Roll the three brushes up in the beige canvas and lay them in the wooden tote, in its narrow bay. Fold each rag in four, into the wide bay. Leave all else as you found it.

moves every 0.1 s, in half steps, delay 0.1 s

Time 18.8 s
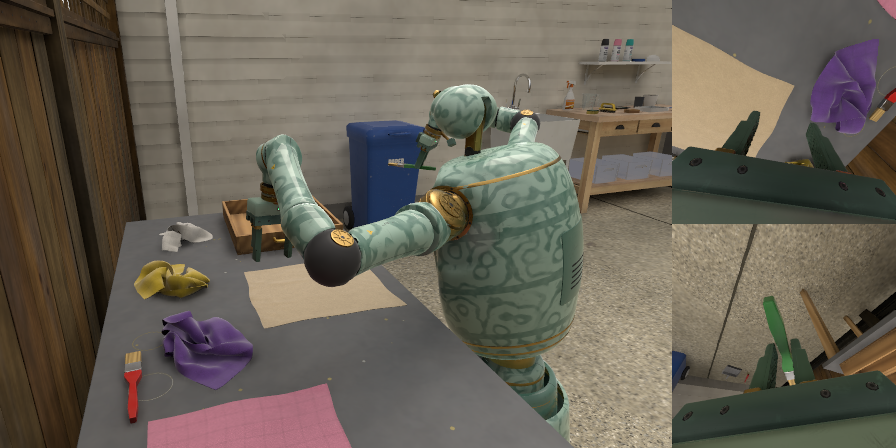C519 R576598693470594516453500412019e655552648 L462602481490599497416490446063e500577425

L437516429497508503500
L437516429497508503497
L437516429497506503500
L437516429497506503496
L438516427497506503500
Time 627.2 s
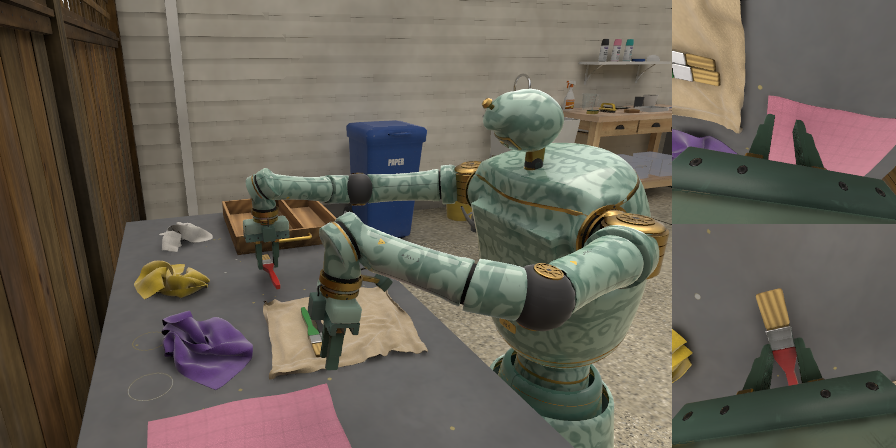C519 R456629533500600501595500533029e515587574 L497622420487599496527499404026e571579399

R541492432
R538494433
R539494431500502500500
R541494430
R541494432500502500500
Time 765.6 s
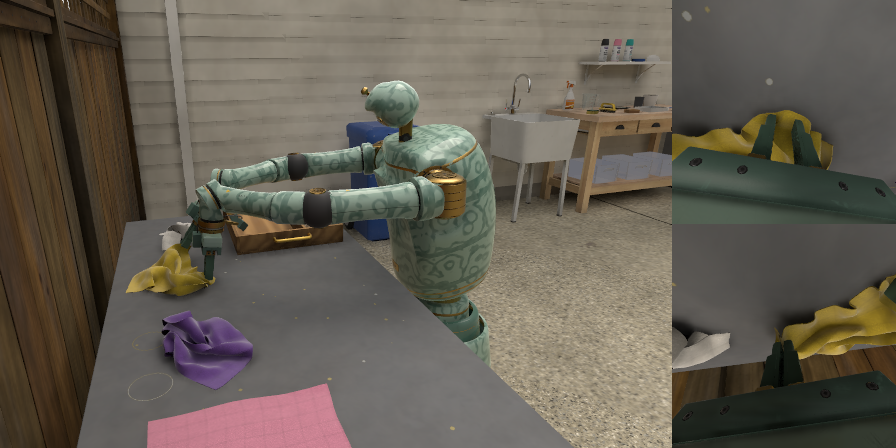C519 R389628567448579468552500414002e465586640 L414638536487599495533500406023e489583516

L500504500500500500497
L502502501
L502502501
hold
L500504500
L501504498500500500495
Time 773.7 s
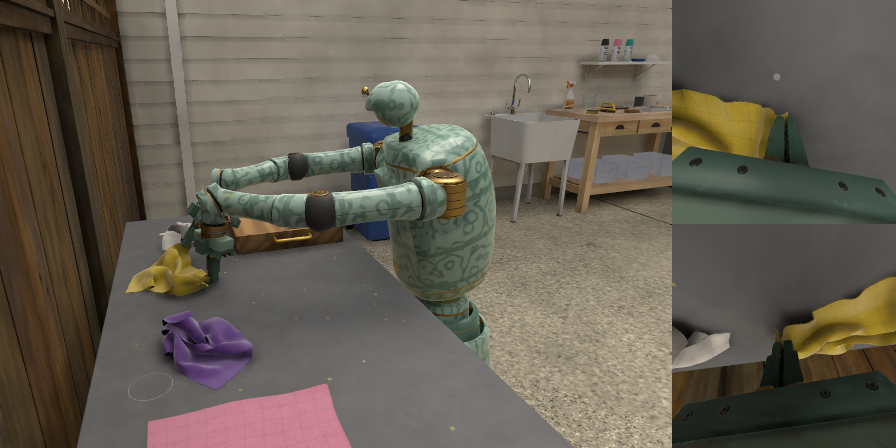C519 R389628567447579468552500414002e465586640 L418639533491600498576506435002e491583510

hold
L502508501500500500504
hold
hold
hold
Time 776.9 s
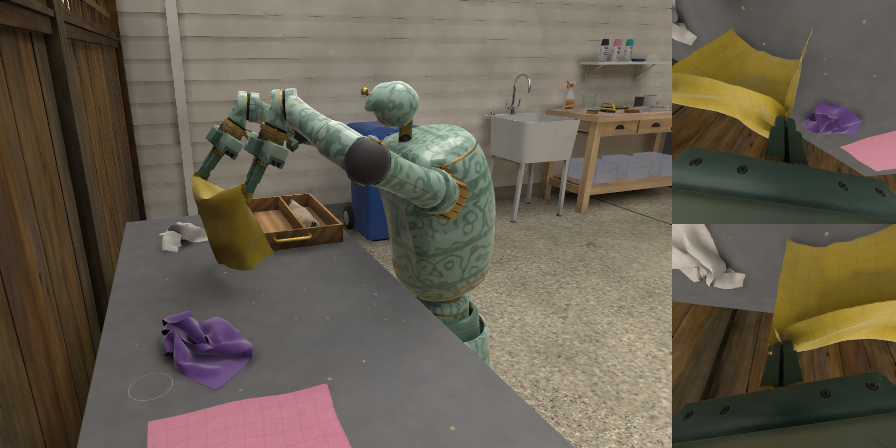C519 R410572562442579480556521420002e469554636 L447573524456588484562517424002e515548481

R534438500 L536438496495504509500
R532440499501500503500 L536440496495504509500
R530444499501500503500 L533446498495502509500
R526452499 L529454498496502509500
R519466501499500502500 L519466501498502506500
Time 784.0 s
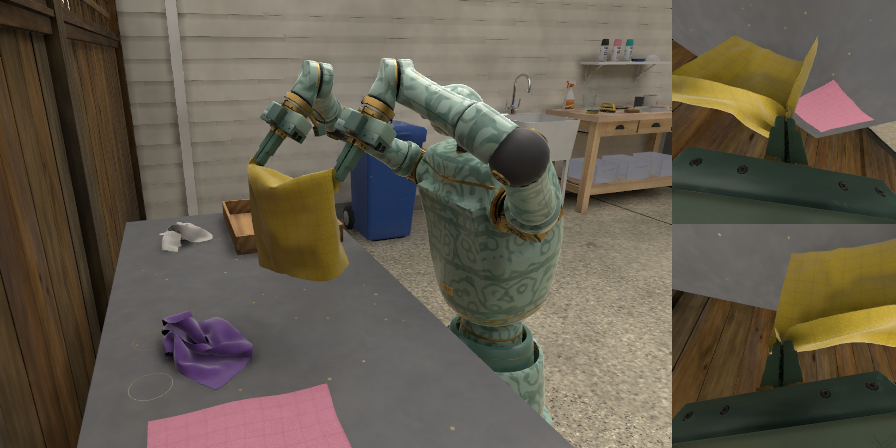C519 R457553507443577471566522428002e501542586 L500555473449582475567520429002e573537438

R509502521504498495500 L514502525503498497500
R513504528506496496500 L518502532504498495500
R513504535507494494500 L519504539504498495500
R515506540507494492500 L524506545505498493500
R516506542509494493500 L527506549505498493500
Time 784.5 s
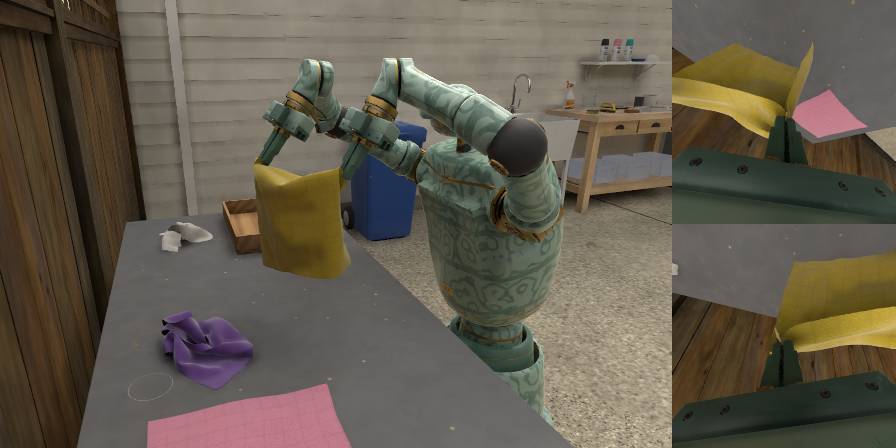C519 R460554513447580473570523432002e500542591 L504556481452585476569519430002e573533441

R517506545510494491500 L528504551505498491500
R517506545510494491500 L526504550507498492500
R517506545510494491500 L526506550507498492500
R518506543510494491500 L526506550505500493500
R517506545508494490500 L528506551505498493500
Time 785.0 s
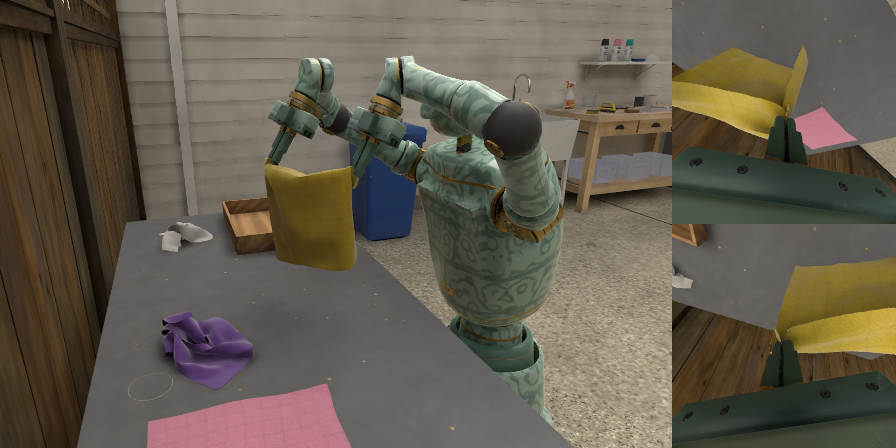C519 R463556525454586477575523438002e498541601 L510557494459589480572518433002e572527447

R517506545507494492500 L527506553507498494500e491486524
R517506545509494493500 L526506550507498494500
R518506543510494491500 L526506550505498491500
R517506545510494491500 L526506550505498491500
R517506545510492491500 L526506550507498494500
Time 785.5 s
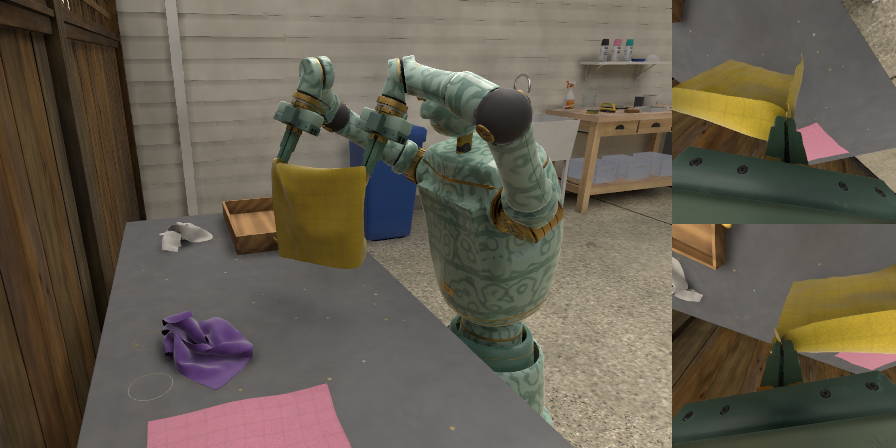C519 R468558538463591482580522445002e498540612 L517559509465592484574516435002e570522456

R517506545509492493500 L527506549507498494500
R517506545509494493500 L528506551505498491500
R515506544510494491500 L528504551505498491500
R515506544510494491500 L526506550507498494500
R514504542507494492500 L520504542506498496500
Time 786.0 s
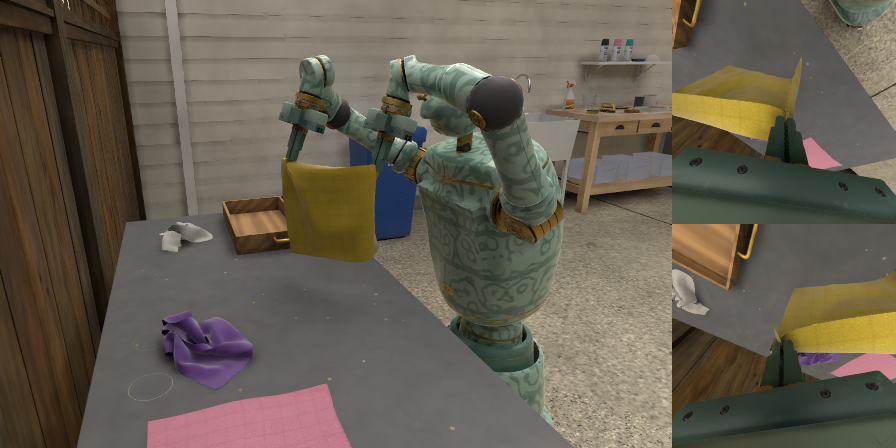C519 R472560549470595487585520452002e499540620 L523561523471595488576515437002e569518464

R514504537507496494500 L514502525
R508502524506498496500 L505500508
hold
hold
hold
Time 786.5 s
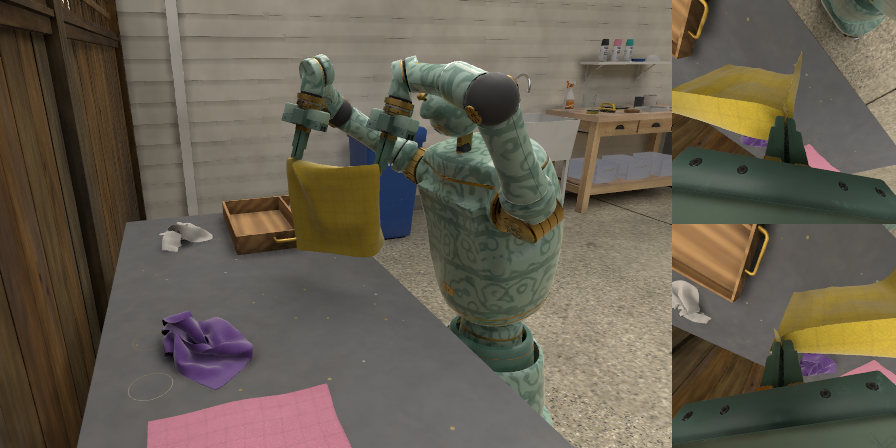C519 R474561554474596490587519454002e500539624 L524562526472595490576516437002e569517466

hold
hold
hold
hold
hold
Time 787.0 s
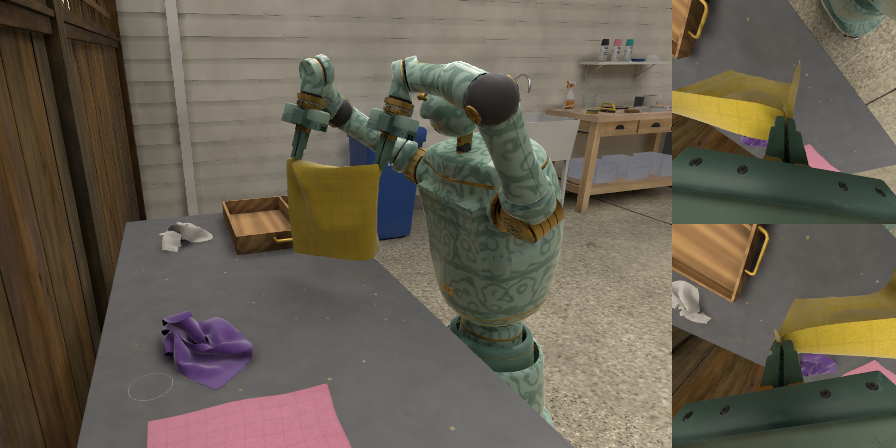C519 R474561554474596490587519454002e500539624 L524561526472595490576516437002e569517466

hold
hold
hold
hold
hold
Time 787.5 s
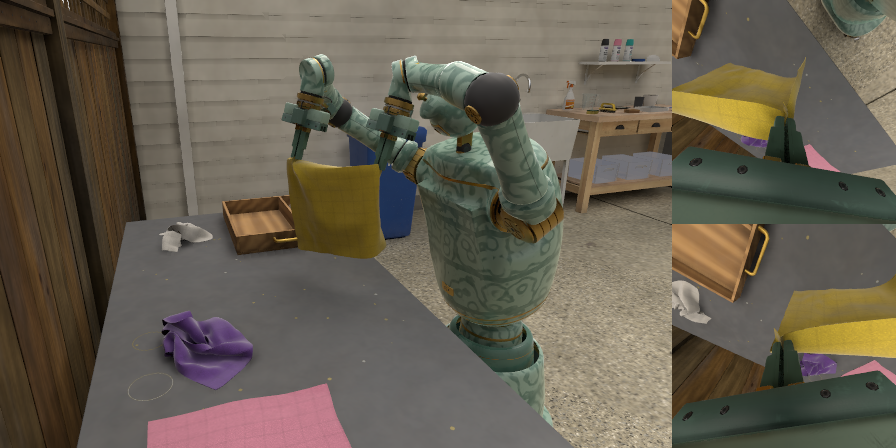C519 R474561554474596490587519454002e500539624 L524561526472595490576516437002e569517466

hold
hold
hold
hold
hold
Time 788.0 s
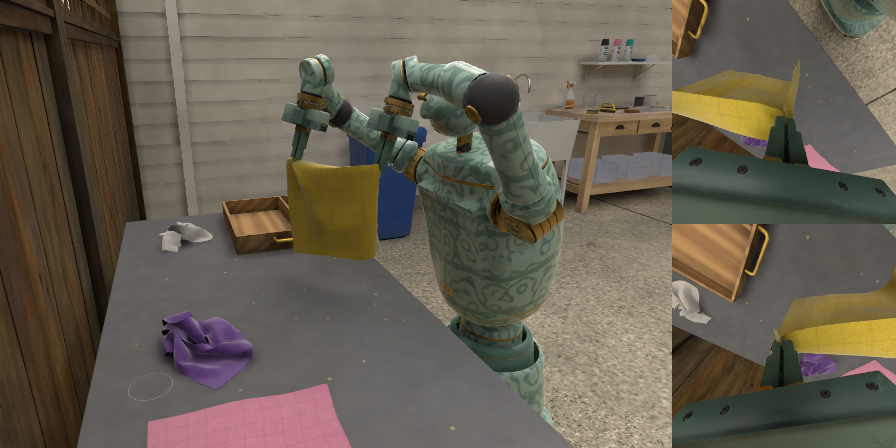C519 R474561554474596490587519454002e500539624 L524561526472595490576516437002e569517466

hold
hold
hold
hold
hold
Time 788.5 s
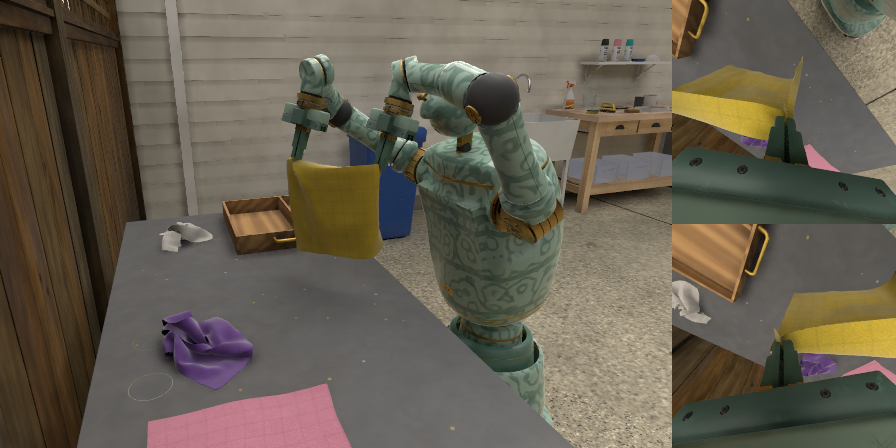C519 R474561554474596490587519454002e500539624 L524561526472595490576516437002e569517466

hold
hold
hold
hold
hold
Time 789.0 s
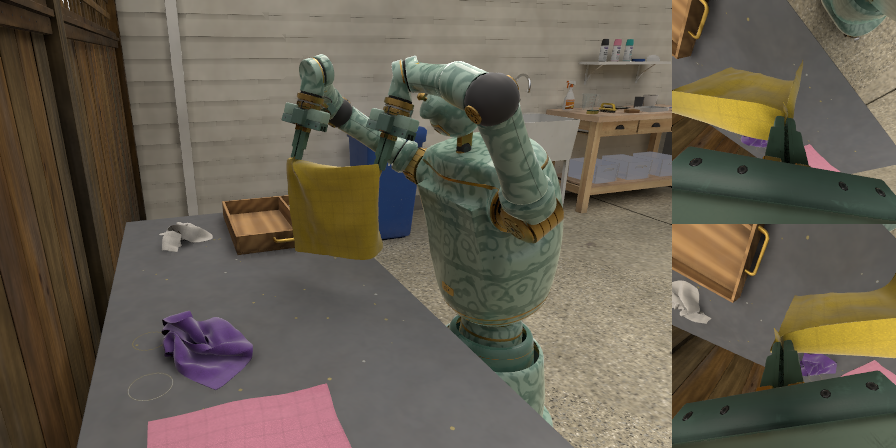C519 R474561554474596490587519454002e500539624 L524561526472595490576516437002e569517466

hold
hold
hold
hold
hold
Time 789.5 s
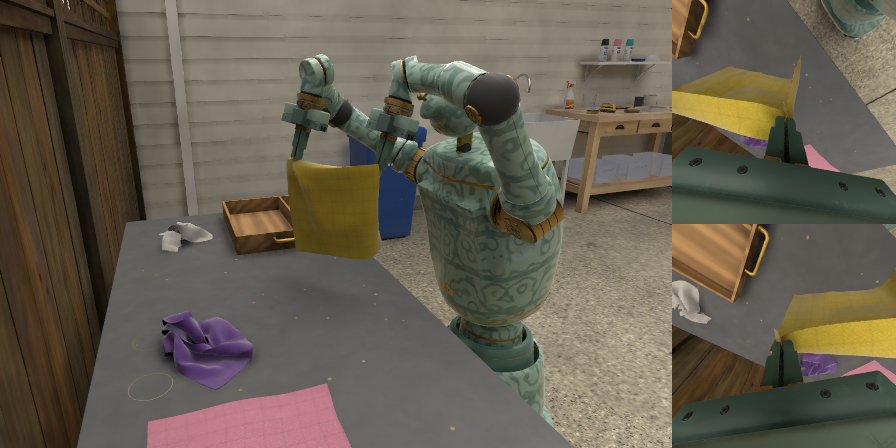C519 R474561554474596490587519454002e500539624 L524561526472595490576516437002e569517466

hold
hold
hold
hold
hold
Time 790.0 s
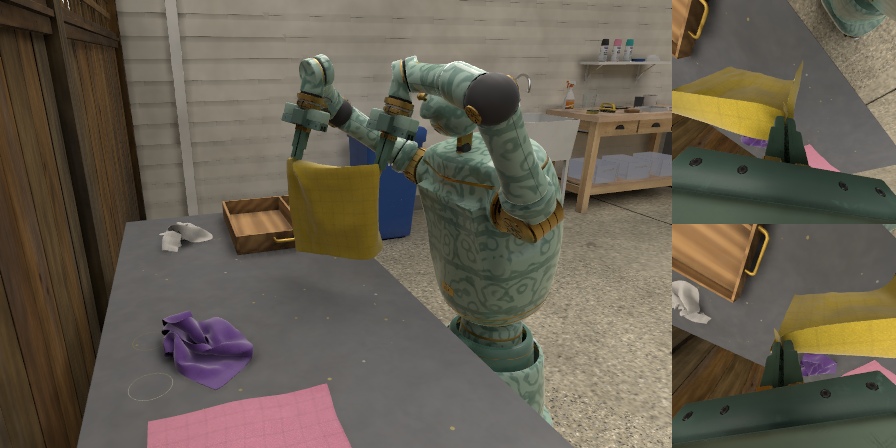C519 R474561554474596490587519454002e500539624 L524561526472595490576516437002e569517466

R498502499 L503502499501500498500
R498508499 L502508501
R497516497 L502516501501500498500
R497524497502500501500 L502524501501500498500
R496532494 L500532500501500496500
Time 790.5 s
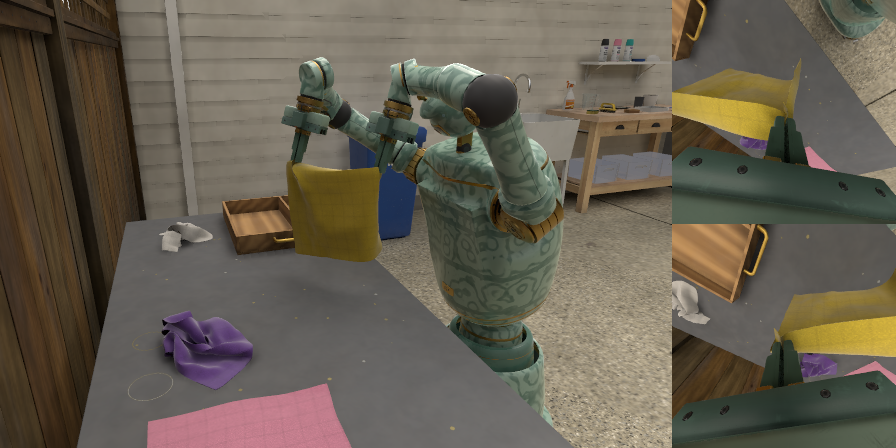C519 R473564554474596490587519454002e500540624 L525564527473596490576515437002e568518466

R493538489502500501500 L499538497501498496500
R491538484 L497538492
R489536479503498499500 L495536485501498498500
R486532474 L490532477503496497500
R484528468 L484528468503496499500
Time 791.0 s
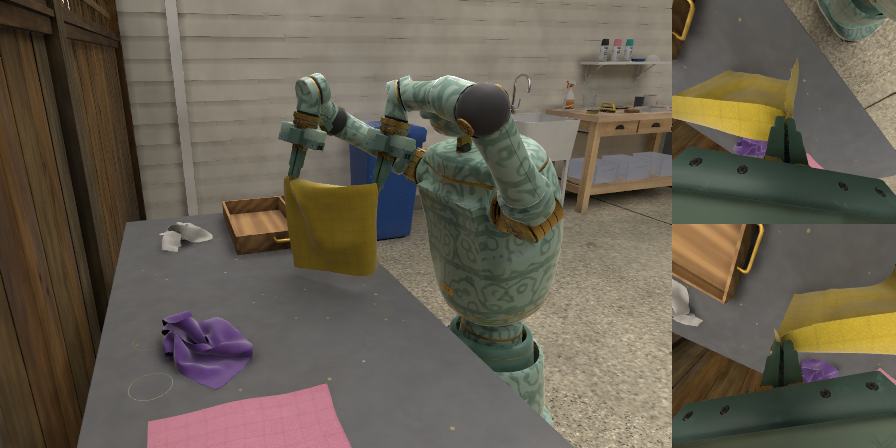C519 R471574549475597492588519456002e496546621 L523574524476597492578514439002e564522462

R482526463 L483526461502496501500
R481524461e484524462 L481524459500494500500
R481524459 L481524459500494500500
R481524461 L481526459501494498500
R482526463 L483528459503494499500
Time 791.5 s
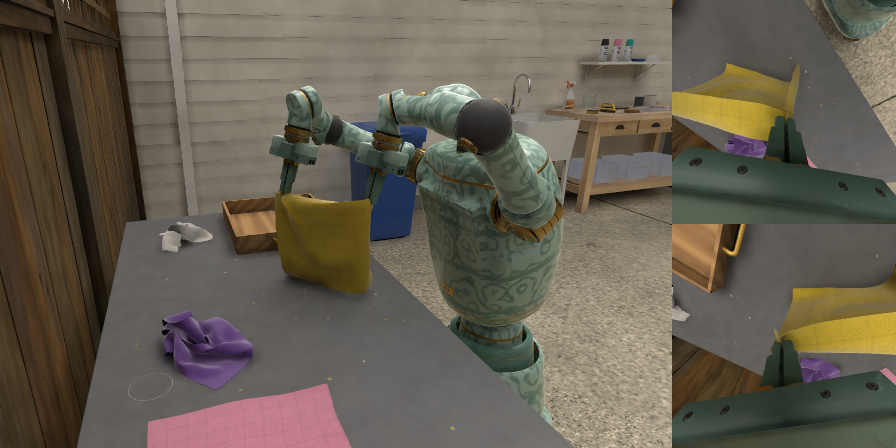C519 R467580540476597492588518456002e493550613 L518581515476597492580515442002e563527456

R481528465 L484528462501494496500
R483530466 L484528464501494496500
R483532466 L483530466502494494500e492532476
R483532466 L485532466502496494500e493534474
R484532468 L486534465502496494500e494534476
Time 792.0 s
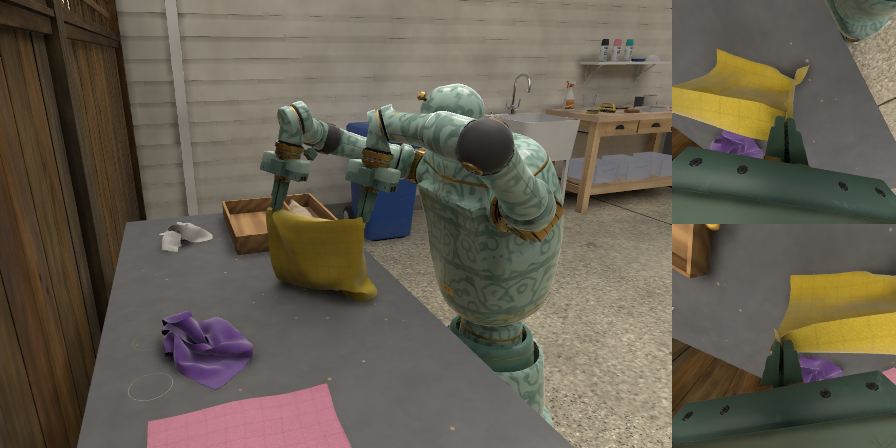C519 R462588530476597492588518456002e492556603 L514589506480598493584513447002e562534448

R484532468 L486532465502494494500
R484532468500500500500 L485532466502494494500
R482532468 L483532466502494494500
R484532468 L486534465502494494500
R484532468 L486534465502494494500
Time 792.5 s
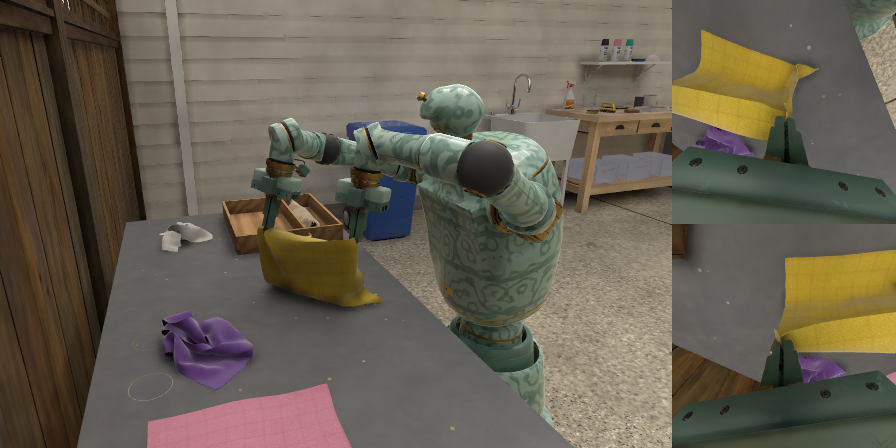C519 R458597521477597492588518456002e491562594 L509597497485599495587510451002e561542442

R484532468 L485532466502496494500
R482532468 L485532466502496494500
R483530470 L485530466502494494500
R486524474 L487526472
R491520479 L491520479501496496500
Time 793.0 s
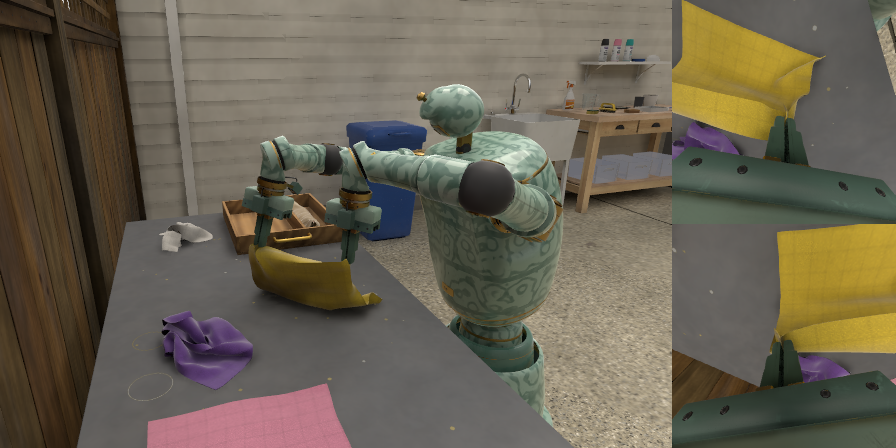C519 R454606513477597492588517456002e493568584 L505606488490599497589507455002e561550438

R492512486 L495512485
R495506492500502500500 L497508490
L500504496
hold
L503498499
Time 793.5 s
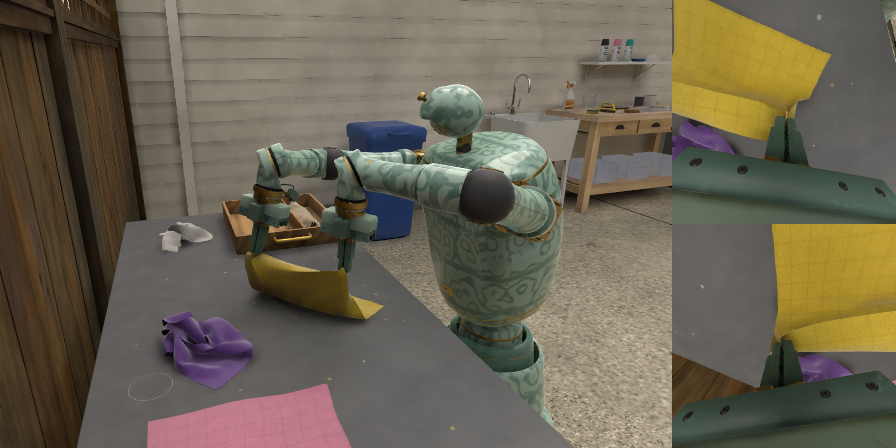C519 R452608510477597492588517455002e494570579 L504609485491600498590507456002e561553437

hold
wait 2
R502500501 L501502496499500497500
R503500499500502500500 L501504492499502497500
R504502495501506498500 L499510485499506497500
R505504491499510497500 L496516477501508498500
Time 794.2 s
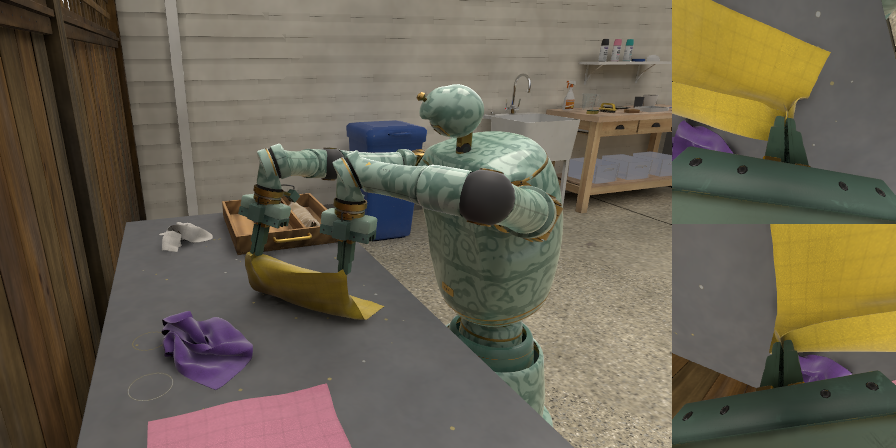C519 R452609509477597492587517454002e495570579 L504610484492600497589506455002e561553437

R506506489499512497500 L496522471499510497500
R507506488499512497500 L495524468500512496500
R509506493500512496500 L499524474500512496500
R513506499500510496500 L503520482500510496500
R520508510500506494500 L510516495500508496500
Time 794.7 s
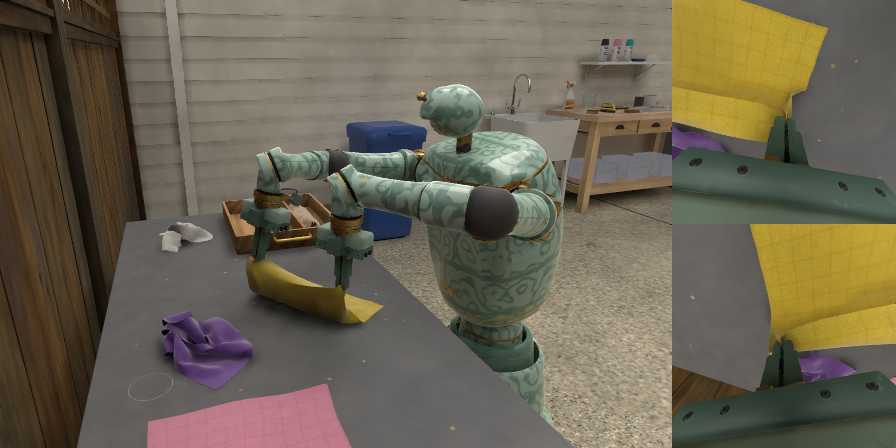C519 R454611507480598494583513445002e496570575 L503616477495600498584503446002e562559434

R524508522501504492500 L516512508
R527510530502502490500 L521508519501502496500
R530510535504500491500 L523506524502500494500
R530512535504500489500 L524508526
R528514534504500489500 L524512528500500496500
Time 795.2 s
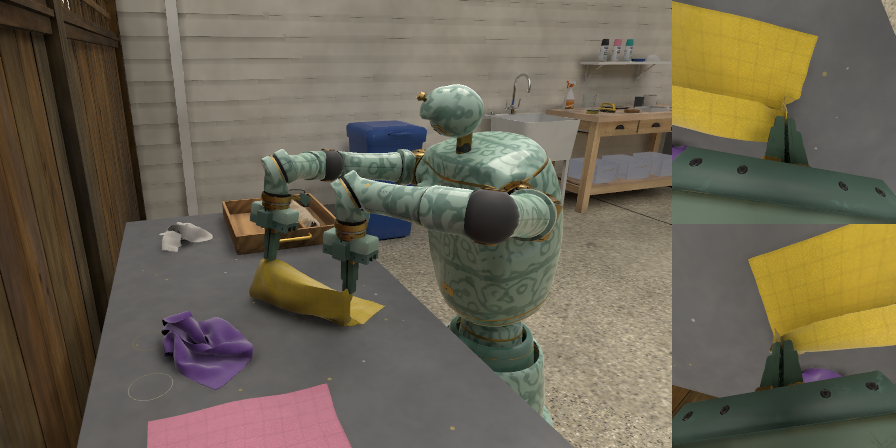C519 R461614514487599496582508444002e492572583 L508619481499600499583501444002e562560433

R526520533504500491500 L522514527
R525524531504500491500 L521516525501500498500
R524528528504500491500 L521520523
R522528527504500491500 L519522522
R522528527503500493500 L519520524
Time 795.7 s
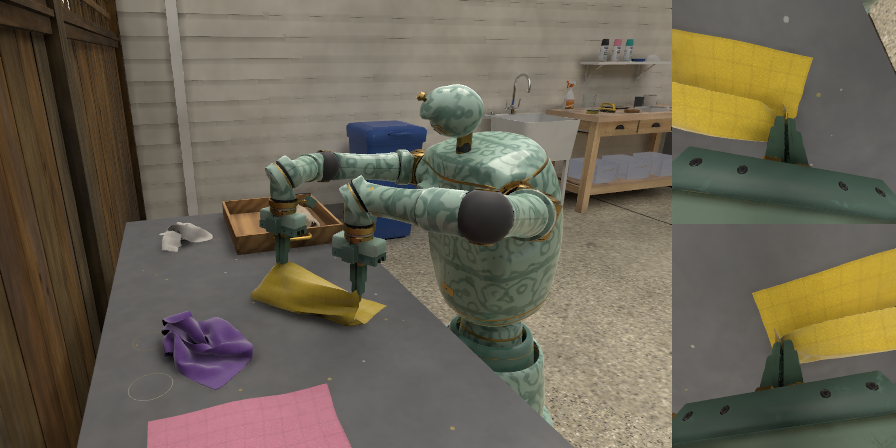C519 R467620521494600499583504444002e490574590 L512624487500600500583500444002e560560434

R520528527503500493500 L517518523
R519528524502500494500 L516520519
R516526519 L513520516
R513524518501500498500 L512520513e493518502
R511522515 L510518512
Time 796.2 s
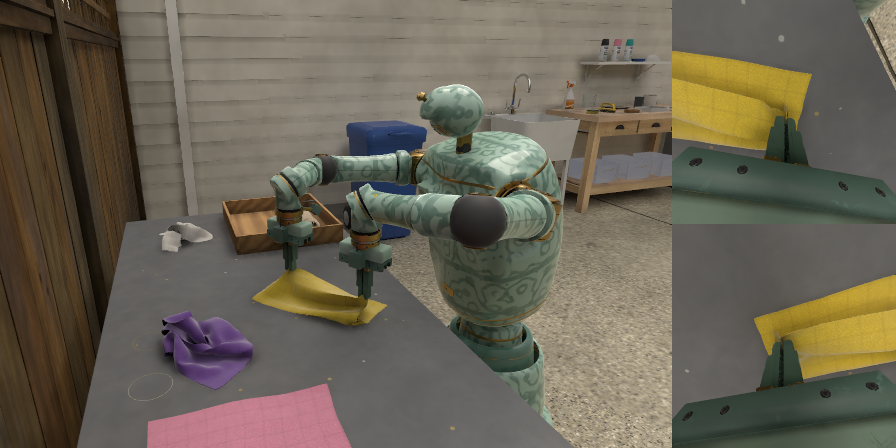C519 R471628527499600500583501444002e489579597 L516630492500600499583499444002e558564435

R510524512 L508518512
R508524512 L508518512
R508520512 L509516510
R509516510 L508514507
R506512507 L506508507
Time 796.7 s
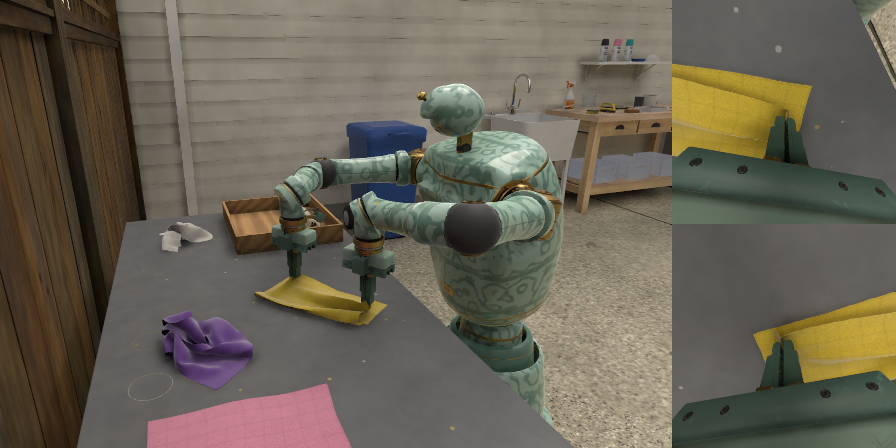C519 R473634530499600500583501444002e488582601 L518634495500600500583499444002e556566436

R504508506 L505506504
hold
hold
L500498500
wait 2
R500502500 L504502501
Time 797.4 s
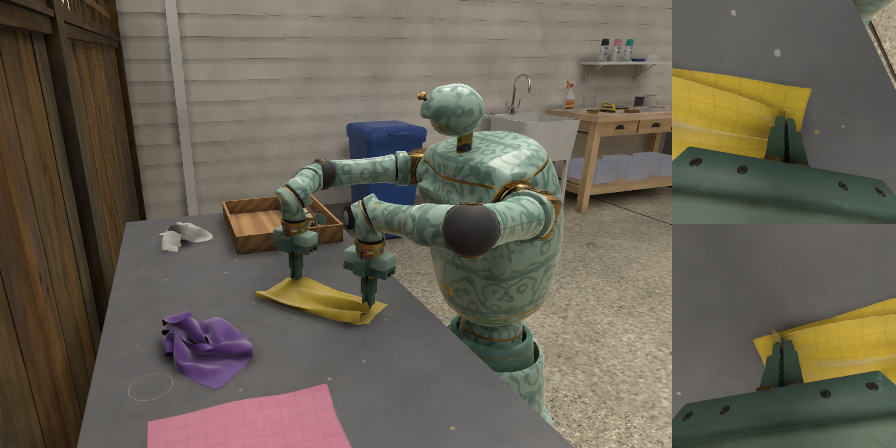C519 R474635531500600500583501444002e488583602 L518635496500600500583499444002e556567436

R501504498 L505504504
R499508497498502499500 L507506505500502500500
R499510497498502499510 L507508505502502501510
R498508499498500499506 L507506503502502501506
R497504501500500500503 L508502501500500500500
